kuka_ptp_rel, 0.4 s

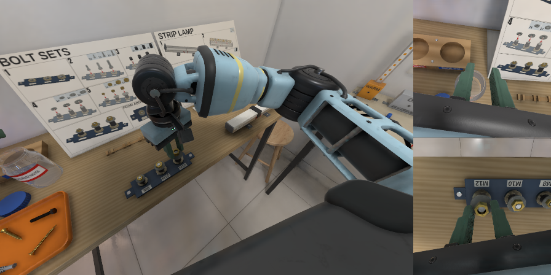R joints 124 17 -81 99 -89 99 -129, 481 -24 861, 0 0 -100, -52 86 0, 26. L joints 119 68 -65 127 -124 87 64, 559 338 975, 74 12 -66, 17 -99 0, 25. Torso joints 285. Base. Head -20 48. Camera 224 -27 1184, 63 -23 -74, -34 -94 0

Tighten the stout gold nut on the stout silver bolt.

R: PTP_REL {A1 -0.03, A2 0.04, A3 0.02, A4 0.02, A5 0.01, A6 -0.03, A7 -1.49}
R: GRIP(15.5)
